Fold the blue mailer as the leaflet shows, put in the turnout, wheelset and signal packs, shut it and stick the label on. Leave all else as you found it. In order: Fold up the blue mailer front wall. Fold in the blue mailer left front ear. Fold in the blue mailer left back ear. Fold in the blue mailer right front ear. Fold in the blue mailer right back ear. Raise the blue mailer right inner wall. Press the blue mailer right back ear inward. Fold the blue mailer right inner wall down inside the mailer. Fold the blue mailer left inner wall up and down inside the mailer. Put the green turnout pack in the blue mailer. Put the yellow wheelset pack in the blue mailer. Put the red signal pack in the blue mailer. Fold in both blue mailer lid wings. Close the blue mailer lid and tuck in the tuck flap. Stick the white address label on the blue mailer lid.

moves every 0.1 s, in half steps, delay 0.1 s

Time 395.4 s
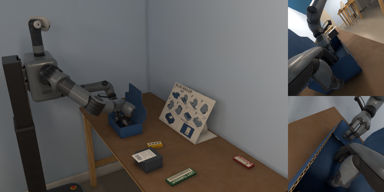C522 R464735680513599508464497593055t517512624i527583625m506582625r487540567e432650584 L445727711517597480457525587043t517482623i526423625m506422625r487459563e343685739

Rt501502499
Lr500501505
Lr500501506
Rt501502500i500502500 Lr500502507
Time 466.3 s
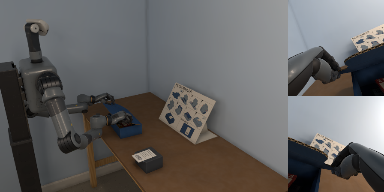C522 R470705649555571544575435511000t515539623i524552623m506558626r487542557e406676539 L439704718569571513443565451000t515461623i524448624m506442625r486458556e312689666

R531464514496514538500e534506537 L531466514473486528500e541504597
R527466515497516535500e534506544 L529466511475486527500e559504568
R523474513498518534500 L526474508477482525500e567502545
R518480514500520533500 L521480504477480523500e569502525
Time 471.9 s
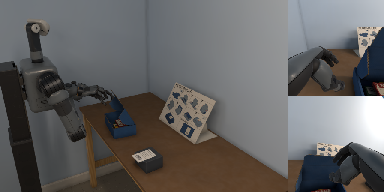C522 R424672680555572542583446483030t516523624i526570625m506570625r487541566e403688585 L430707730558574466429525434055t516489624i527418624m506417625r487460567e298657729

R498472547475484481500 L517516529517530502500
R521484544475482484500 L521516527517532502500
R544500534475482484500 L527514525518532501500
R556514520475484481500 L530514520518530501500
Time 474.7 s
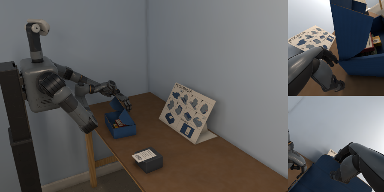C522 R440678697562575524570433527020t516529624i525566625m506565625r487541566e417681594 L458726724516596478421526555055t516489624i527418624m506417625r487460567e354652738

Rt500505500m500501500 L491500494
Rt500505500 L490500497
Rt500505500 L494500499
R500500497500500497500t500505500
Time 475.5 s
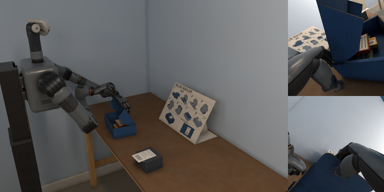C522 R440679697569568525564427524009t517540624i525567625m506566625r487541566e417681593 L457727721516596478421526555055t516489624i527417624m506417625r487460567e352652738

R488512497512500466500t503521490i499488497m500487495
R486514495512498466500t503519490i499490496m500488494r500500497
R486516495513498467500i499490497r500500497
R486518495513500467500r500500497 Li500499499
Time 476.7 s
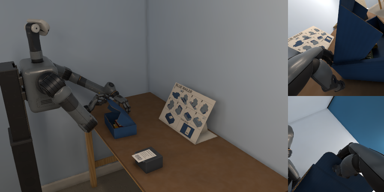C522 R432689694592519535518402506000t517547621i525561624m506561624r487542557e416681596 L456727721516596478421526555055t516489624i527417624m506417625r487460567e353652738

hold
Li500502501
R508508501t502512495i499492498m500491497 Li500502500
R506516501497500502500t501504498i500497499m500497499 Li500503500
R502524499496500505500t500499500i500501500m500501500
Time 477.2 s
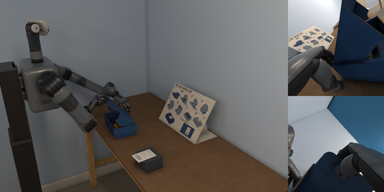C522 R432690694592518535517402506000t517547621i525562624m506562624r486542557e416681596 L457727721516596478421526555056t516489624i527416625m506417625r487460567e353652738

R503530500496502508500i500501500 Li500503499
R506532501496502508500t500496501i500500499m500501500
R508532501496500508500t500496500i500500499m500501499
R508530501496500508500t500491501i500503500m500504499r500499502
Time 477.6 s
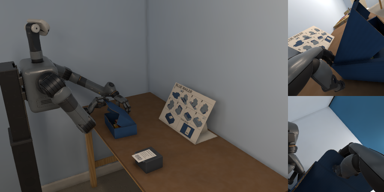C522 R431694694591522534521403507003t517547621i525566625m506565625r486542556e414682596 L457727721516596478421526555055t516489624i527418625m506417625r487460567e353652738

R512530503496500508500t500484502i501506500m500506499r500499504
R515530503496500508500t500484502i500505500m500506499r500499509
R516528505493500508500t500488502i500502500m500504500r500499510
R516524505493502508500m500502500
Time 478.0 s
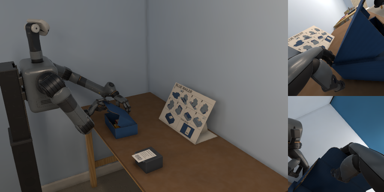C522 R431699694590526534525404508025t517532622i526576624m506573624r487540559e412683596 L457727721516596479420526555055t516489624i527417624m506417625r487460567e353652738

R518520504i499495500m500499500r500500507 Li500503500
R519516505t500498500i499492500m500497500r500502507 L495502494
R519514505492502503500t500499500i499490500m500495500r500503507
Ri499489500m500494500r500504507e510494503
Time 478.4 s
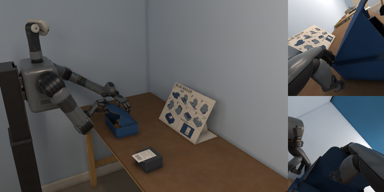C522 R431701694589528535528404508036t517526623i527580624m506578625r487537566e411683596 L457727722517596479420525554056t516489624i527417624m506417625r487460567e353652738

Ri499487500m500492499
R519512505491502502500i499486500m500491499r500505505
Ri499485500m500490499r500506505 Li500504501
Ri499484499m500489498
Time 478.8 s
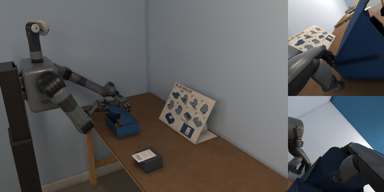C522 R431701694589529535528404507036t517526623i526579625m506578625r487537567e412683596 L457727722517596479419526553055t516489624i527417624m506417625r487460567e353652738

Ri498483499m500488498
Ri498483498m500488497r500506506 Li500504500
Rm500487497
Ri499484498m500487497r500507506 Li500504499
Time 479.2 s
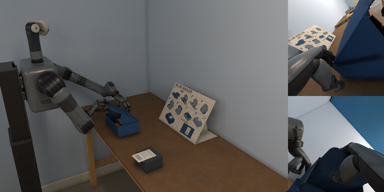C522 R431701694589529536528404507033t517526623i526575625m506576626r487538566e412683596 L457726723517596479419526553055t516489624i527417625m506417625r487460567e353652738

R520514503
Ri499485498m500487496
Ri499485498m500487496r500507507
hold
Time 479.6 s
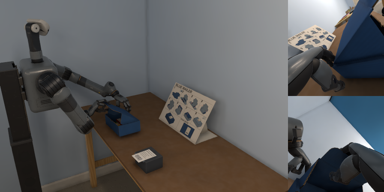C522 R431701694589529536529404506032t517526624i526573625m506574625r487539565e412683596 L457726723517596479419526553055t516489624i527418625m506417625r487460567e353652738

Rm500487496
Rm500487496r500507508 Li500503500
Rt500495500i499490499m500491496
R510508500492502499500t500490500i500497500m500498497r500507509 L496506488
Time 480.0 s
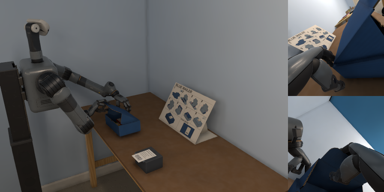C522 R431701694589529536529404506031t517526624i526573625m506573625r487540565e412683596 L457726723517596479419526553055t516489624i527418625m506417625r487460567e353652738

R502502499496500498500t500489500i500501501m500502498 L500504493
R499498498t500492500i500502501m500503498r500507509
R499498498i500501500m500502498 Li500502500
R495496496i500501500m500501499r500504504 L498502497i500501500
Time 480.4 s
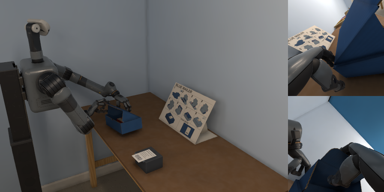C522 R430700694589528536528404505049t517515624i527580625m506579624r487543571e412683596 L458727722516596478420526554054t516489624i527420625m506417625r487460567e353652738

R490494493m500501499 Li500499500
R483490491i500499500r500502501
R480488490m500501500 Li500498500
R485490494i500499500r500501500 Li500498500
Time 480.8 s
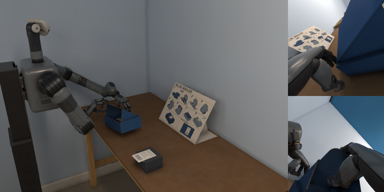C522 R428699692589529535529404507052t516514624i527583625m506582623r487545572e412683595 L457727722516596478421526555054t516489624i527419625m506417625r487460567e353652738

R493496498m500501501r500500499
Ri500499500r500499499
R498500501m500499501r500499499
Ri500499500m500497501r500499499
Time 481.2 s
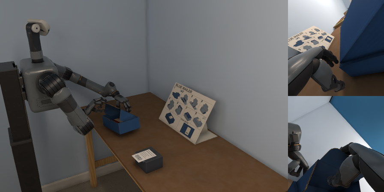C522 R426698692589529535528404507053t516513624i527583625m506583624r487544570e412683594 L457727722516596478421526555055t516489624i527418625m506417625r487460567e353652738

Ri500499500r500499499
Ri500499500r500499499
R498500501i500500499 L498500501
Ri500501500r500500501
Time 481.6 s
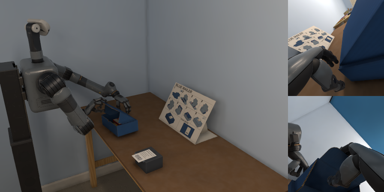C522 R426698692589529535528404507052t516513624i527584625m506580625r487542568e412683594 L457727722516596478421526555055t516489624i527418625m506417625r487460567e353652738

R498500501r500499500
Ri500499501
hold
Ri500497500
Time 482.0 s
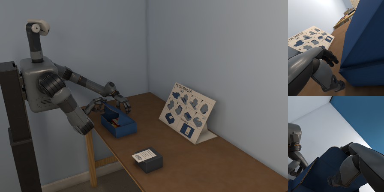C522 R426698692589529535528404507053t516513624i527586625m506580625r487540567e411683594 L457727722516596478421526555055t516489624i527418625m506417625r487460567e353652738

hold
Rr500501500 L500500503
R504500502 L502500509500494500500
R508500504500502500500i500498500 L504500515500490500500
R513500507500504500500 L503500518500490500500
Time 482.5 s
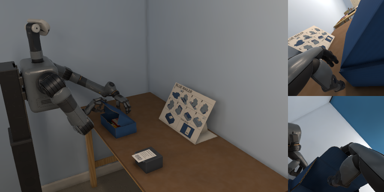C522 R426698692589529535528404507052t516513624i527585625m506580625r487540567e411683594 L457727723516596478420526554055t516489624i527418625m506417625r487460567e353652738

R519500511499504498500 L502500519500490500500
R521500511499504498500r500500501 L502502519500488500500
R521500511500504500500 L504500515500490500500
R520502510500504500500
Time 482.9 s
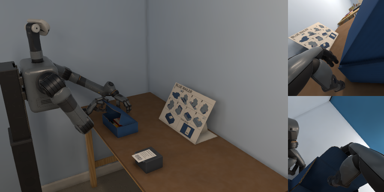C522 R430698694590528533528404506052t516513624i527584624m506580625r487541567e411683597 L458727727518596480416526547055t516489624i527418625m506417625r487460567e352652738

R517502509i500498501 L501500502500498500500
R511500504498502501500
hold
Rr500500499
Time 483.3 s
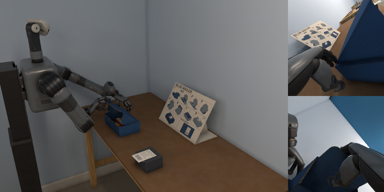C522 R433698696591529531529404506052t516513624i527585625m506580625r487540567e411682599 L458727728518596480415526545055t516489624i527418625m506417625r487460567e351652738

Ri500498500
hold
Rr500500501
hold
L503500500
hold
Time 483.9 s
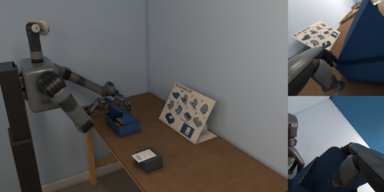C522 R433698696591529530529404506052t516513624i527584625m506580625r487540567e411682598 L458727728518596480415526545055t516489624i527418625m506417625r487460567e351652738

Ri500500499
hold
Rt500498500i500502500m500503500
Rt500492500i501509500m500508500
Rt500487500i501513500m500513500
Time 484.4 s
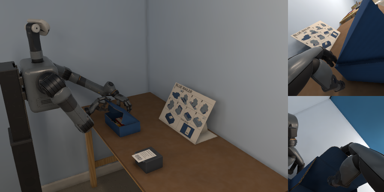C522 R433698696591529530529404506054t516513624i527585625m506581625r487540567e411682598 L458727728518596480415526545055t516489624i527418625m506417625r487460567e352652738

Rt500487500i502517499m500512500
Ri501510500
R500500500i500501500
Ri499495501
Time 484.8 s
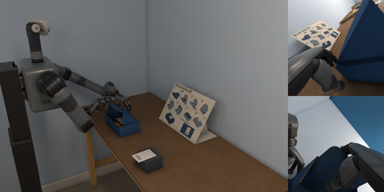C522 R433698696591529530529404506083t516499624i529602624m506594625r487540567e411682598 L458727728518596480415526545055t516489624i527418625m506417625r487460567e352652738

Ri499494500
Ri500496500
hold
Ri500501500
Ri500501500
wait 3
R496498498
R490496497
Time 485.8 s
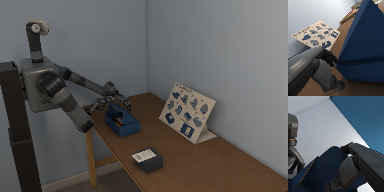C522 R433698696591529530529404506081t516498624i528596625m506595625r487540567e411682598 L458727728518596480415526545055t516489624i527418625m506417625r487460567e352652738

R480492493i500499500
R469488489
R473490491i500499500
R486494495
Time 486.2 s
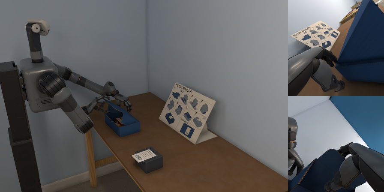C522 R429696694591529530529404506080t516498624i528595625m506595625r487540567e410683597 L458727728518596480415526545055t516489624i527418625m506417625r487460567e352652738

hold
hold
hold
hold
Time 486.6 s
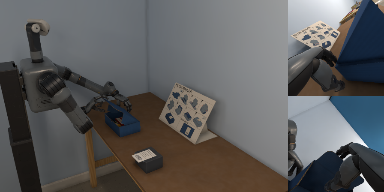C522 R427696694591529530529404506080t516498624i528595625m506595625r487540567e410683597 L458727728518596480415526545055t516489624i527418625m506417625r487460567e352652738

L499498498
R502500499
hold
hold
R500492497497488502500t501501500i500499500m500499500 L496500498500498500500
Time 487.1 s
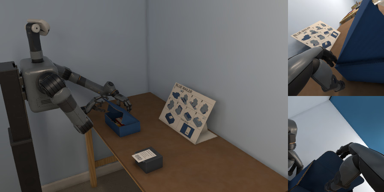C522 R427696694591529530529404506080t516498624i528595625m506595625r487540567e410683597 L458727728518596480415526545055t516489624i527418625m506417625r487460567e352652738

R501484494493476508500t501505500i499495500m500495500 L493500498
R502482493490472510500t500505500 L492500496500496500500
R502484493492474509500t500505500i499495500m500495500e547482459 L492500496500496500500
R506486498495484506500t500505500i500495500m500495500 L490500497500496500500
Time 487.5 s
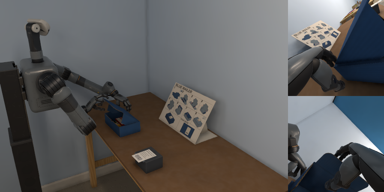C522 R427693693584535541532406514072t517502624i528591625m506591625r487540567e416682590 L457727727519596480414526544055t516489624i527418625m506417625r487460567e350652739

R511488501496494505500t500505500i499495500m500495500 L490500497500496500500
R511490504498500504500t500505500i500495500m500495500 L493500498
R510490503498502504500t500504500i500495500m500495500 L494500499
R510494503t500504500i500495500m500495500 L495500496
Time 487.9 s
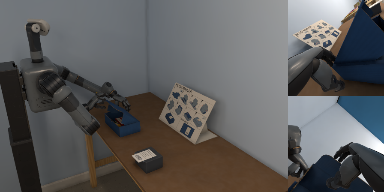C522 R429691693580540546534408520061t517507624i527585625m506585625r487540567e421680586 L456727727519596481413526541055t516489624i527418625m506417625r487460567e347652740

R508500501t500504500i500495500m500495500 L496500495
R507502502t500504500i500495500m500495500
Rt500504500i500495500m500495500
R501500502t500504500i500495500m500495500
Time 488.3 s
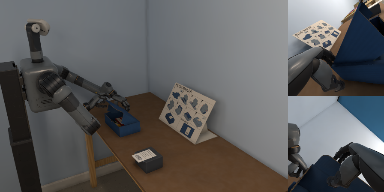C522 R431690694579541545535409520051t517512624i527579625m506579625r487540567e422679586 L455727726519596481413526542055t516489624i527418625m506417625r487460567e347651740

Rt500504500i500495500m500495500
Rt500504500i500495500m500495500
Rt500504500i500495500m500495500
R500500500t500504500i500495500m500495500
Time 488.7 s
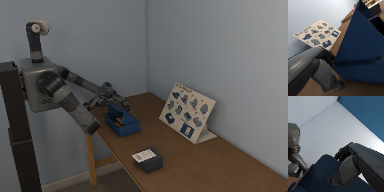C522 R431690694579541545535409520040t517517624i526573625m506573625r487540567e422679587 L455727726519596481413526541055t516489624i527418625m506417625r487460567e347651740

Rt500504500i500495500m500495500
Rt500505500i500495500m500495500
Rt500505500i500495500m500495500
Rt500505500i500495500m500494500
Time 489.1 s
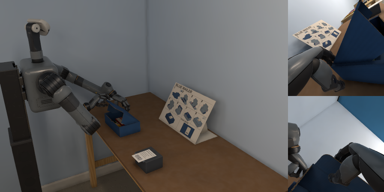C522 R431690694579541545535409520029t517521624i525567625m506567625r487540567e422679587 L455727726519596481413526541055t516489624i527418625m506417625r487460567e347651740

Rt500505500i500495500m500494500
Rt499505500i500495500m500494500
Rt499505500i500495500m500494500
Rt500505500i500495500m500494500
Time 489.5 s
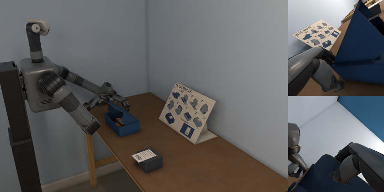C522 R431690694579541545535409520017t517527624i525561625m506560625r487540567e422679587 L455727726519596481413526541055t516489624i527418625m506417625r487460567e347651740

Rt500505500i499495500m500494500
Rt500505500i499494500m500499499
Rt500505500i499494500m500500499
Rt500506500
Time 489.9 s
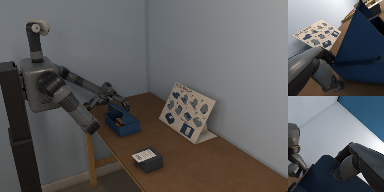C522 R431690694579541545535409520006t517533624i524556625m506555625r487540567e422679587 L455727726519596481413526541055t516489624i527418625m506417625r487460567e347651740

Rt500506500i500499499
Rt500506500 Li500499500
Rt501511496i499491497m500494498r500500498
R503496500t503522490i499483494m500489494r500500497
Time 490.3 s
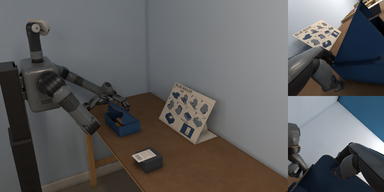C522 R431690694579541545535409520001t517538624i524555625m506556625r487540567e422679587 L455727726519596481413526542055t516489624i527418625m506417625r487460567e347652740

R512484506t505530484i498477491m500484491
R521472511r500500497
R525468513502500496500t505532484r500500497 Li500501500
R525472513504500492500m500487493r500500497
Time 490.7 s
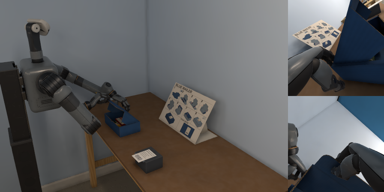C522 R433687696579541545536409520000t516539623i524552625m506552623r487540564e423678587 L455727726519596481413526542055t516489624i527417625m506417625r487460567e347651740

R523476513508500484500r500500497
R519482511511500479500
R509492506515498473500m500488493r500500497
R504500502517498469500
